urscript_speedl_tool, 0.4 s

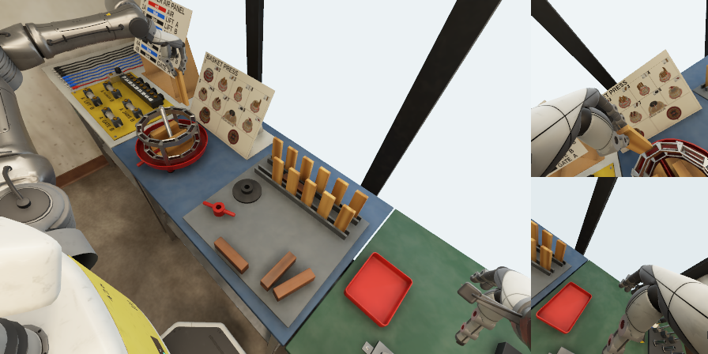R 377 477 112, 0 100 0, 71 0 70, 104, tips 9 -10 133, 25 112 135, 7 113 135, -11 113 131. L -293 460 860, 0 100 0, -67 0 -74, 7, tips 16 -36 134, 25 -59 136, 7 -60 136, -11 -47 60. Base. Camera 782, 3 77 64, 100 -3 0

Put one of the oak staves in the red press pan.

speedl(in_tool([0.000, 0.000, 0.000, 0.00, 0.00, 0.00]), a=5) # right
rq_move(0) # right
set_thumb([0.000, 0.000, 0.000]) # right
set_index([0.000, 0.000, 0.000]) # right
set_middle([0.000, 0.000, 0.000]) # right
set_ring([0.000, 0.000, 0.000]) # right
speedl(in_tool([0.003, -0.001, 0.031, 0.00, 0.02, -0.01]), a=5) # left
rq_move(255) # left
set_thumb([0.000, 0.000, 0.000]) # left
set_index([0.000, 0.000, 0.000]) # left
set_middle([0.000, 0.000, 0.000]) # left
set_ring([0.000, 0.000, 0.000]) # left
set_base([0.000, 0.000, 0.000])
